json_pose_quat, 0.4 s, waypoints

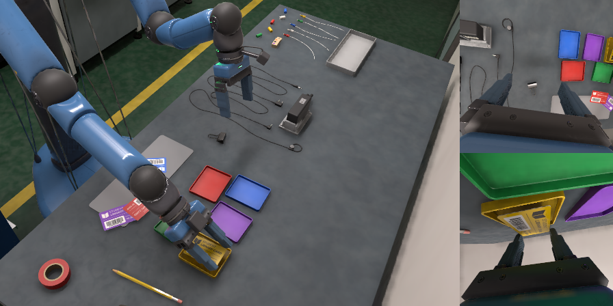R 864 -262 38, 82 8 -57, -9 100 0, 53. L 673 70 148, 31 -10 -95, -2 -99 10, 94. Camera 1082 -627 851, -34 57 -74, 81 58 7
{"right": {"position": [0.864, -0.262, 0.038], "rotation": [0.461, -0.041, 0.886, 0.021], "gripper": 0.053}, "left": {"position": [0.673, 0.070, 0.148], "rotation": [0.053, 0.986, -0.001, 0.156], "gripper": 0.094}}

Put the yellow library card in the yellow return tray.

{"right": {"position": [0.864, -0.262, 0.030], "gripper": 0.068}, "left": {"position": [0.673, 0.070, 0.149]}}
